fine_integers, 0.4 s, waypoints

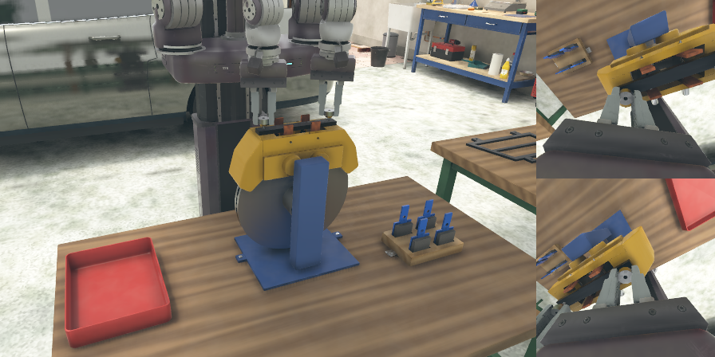R 373 -77 1072, 0 1 -100, -35 -94 -1, 23. L 372 88 1074, 0 0 -100, -52 -85 0, 23. Base. Camera 1196 -398 1377, -82 33 -46, 37 93 1
37316,-7665,107229,-30798,5638,-49,2311,37215,8782,107353,30223,-8472,81,2309,0,0,0

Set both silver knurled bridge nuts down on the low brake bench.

37260,-8044,109560,-30838,5629,-120,0,37133,9074,109652,30194,-8650,37,8,9,1,0
